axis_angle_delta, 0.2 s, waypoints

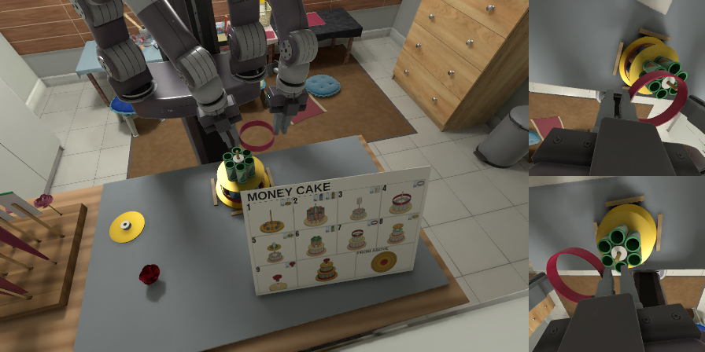R 366 80 226, 0 20 -98, 5 -98 -20, 14. L 358 215 228, 1 -17 -99, 5 -98 17, 13. Base. Camera 868 65 725, -58 11 -81, 23 97 -3

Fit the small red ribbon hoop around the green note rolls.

right position: 1.1 -4.4 -1.8; rotation: -0.98 0.22 0.01 0.6; gripper: 1.4
left position: 1.1 -4.3 -1.7; rotation: -1.00 -0.04 -0.01 0.8; gripper: 1.3
base: 0.0 0.0 0.0
